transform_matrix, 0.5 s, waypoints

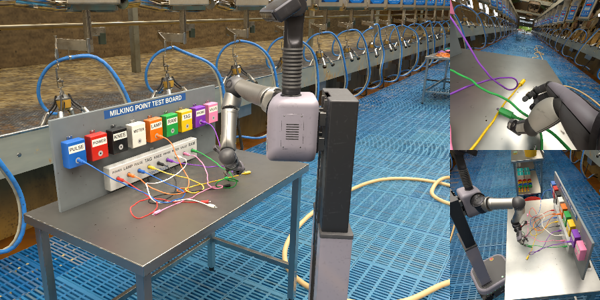R 280 -379 843, 39 -50 -77, -79 -62 0, 29, tips 12 11 104, 13 67 105, 5 37 62, -9 34 56. Base. Camera 120 1473 1530, 10 -95 -30, -100 -10 0
matrix: 0.476 -0.788 0.390 0.280 -0.610 -0.615 -0.499 -0.379 0.633 0.000 -0.774 0.843; gripper: 0.029; thumb: 0.012 0.011 0.104; index: 0.013 0.067 0.105; middle: 0.005 0.037 0.062; ring: -0.009 0.034 0.056
base: 0.000 0.000 0.000

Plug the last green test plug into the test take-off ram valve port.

matrix: 0.493 -0.778 0.391 0.291 -0.607 -0.629 -0.486 -0.379 0.623 0.002 -0.782 0.847; gripper: 0.010; thumb: 0.013 0.022 0.105; index: 0.013 0.056 0.105; ring: -0.009 0.034 0.055
